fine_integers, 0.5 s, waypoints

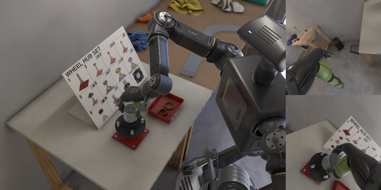R 475 -90 158, 4 -4 -100, 82 -56 6, 49, tips 15 13 124, 24 77 125, 6 77 125, -10 43 56, -22 41 51. L 400 361 224, 0 0 -100, -100 0 0, 96, tips 15 12 123, 21 -106 124, 4 -106 125, -13 -107 122, -28 -104 102. Base. Camera 539 612 989, -11 -68 -72, -99 16 0
47529,-9032,15842,27269,14407,271,4913,1500,1289,12442,2404,7707,12535,575,7696,12534,-972,4314,5557,-2191,4142,5060,40037,36125,22405,22201,-22191,-12,9600,1502,1196,12309,2111,-10565,12424,399,-10618,12530,-1256,-10691,12154,-2815,-10437,10222,0,0,0

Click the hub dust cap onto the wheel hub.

47835,-9185,14809,27101,14304,394,3439,1969,6291,10547,2087,4974,11755,560,4955,11442,-982,4337,5543,-2158,4143,5058,40017,36167,22387,22203,-22194,-4,9600,1500,1196,12309,2112,-10565,12424,399,-10618,12530,-1256,-10691,12154,-2815,-10437,10222,-1,13,1
